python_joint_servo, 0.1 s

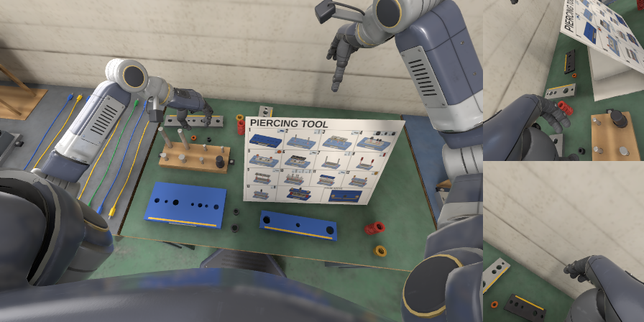R joints 33 75 -56 93 46 -97 41, 569 -158 344, 0 0 -100, 100 0 0, 96, tips 15 -12 123, 21 106 124, 4 106 125, -13 107 122, -28 104 102. L joints 62 53 -72 95 75 -77 -37, 479 203 178, 0 0 -100, -51 86 0, 38, tips 15 -19 124, 24 -72 125, 6 -72 125, -10 -40 66, -21 -39 60. Torso joints 712. Base. Head 8 62. Camera 98 9 694, 46 7 -88, 14 -99 0
right.servo_j([0.568, 1.305, -0.982, 1.629, 0.798, -1.696, 0.717])
right.gripper.move(0.096)
right.move_thumb(0.015, -0.012, 0.123)
right.move_index(0.021, 0.106, 0.124)
right.move_middle(0.004, 0.106, 0.125)
right.move_ring(-0.013, 0.107, 0.122)
right.move_little(-0.028, 0.104, 0.102)
left.servo_j([1.080, 0.919, -1.264, 1.664, 1.301, -1.349, -0.639])
left.gripper.move(0.038)
left.move_thumb(0.015, -0.019, 0.124)
left.move_index(0.024, -0.072, 0.125)
left.move_middle(0.006, -0.072, 0.125)
left.move_ring(-0.010, -0.040, 0.066)
left.move_little(-0.021, -0.039, 0.060)
torso.move(0.712)
base.move(0.000, 0.000, 0.000)
head.move(0.139, 1.081)

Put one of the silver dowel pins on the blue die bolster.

right.servo_j([0.568, 1.305, -0.982, 1.630, 0.798, -1.696, 0.717])
left.servo_j([1.044, 0.874, -1.301, 1.515, 1.365, -1.351, -0.946])
left.gripper.move(0.032)
left.move_thumb(0.015, -0.025, 0.123)
left.move_index(0.024, -0.069, 0.124)
left.move_middle(0.006, -0.069, 0.124)
left.move_ring(-0.010, -0.040, 0.065)
left.move_little(-0.021, -0.039, 0.059)
